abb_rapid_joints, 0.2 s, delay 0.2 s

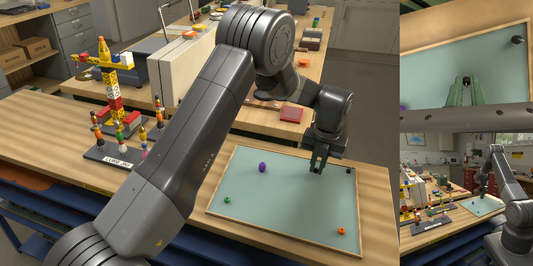R joints 6 61 58 0 61 -13, 693 -136 34, 0 1 -100, 10 -99 -1, 12. Torso joints 462. Base. Camera -19 -256 624, 64 50 -58, 60 -80 -3
MoveAbsJ [6.5,60.6,58.3,0.4,60.9,-12.6], vmax, fine, tool0;
g_MoveTo 12.4;
Set_torso [461.8];
Set_base [0.0,0.0,0.0];

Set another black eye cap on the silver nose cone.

MoveAbsJ [-0.1,52.6,69.0,0.3,58.1,3.6], vmax, fine, tool0;
g_MoveTo 0.0;
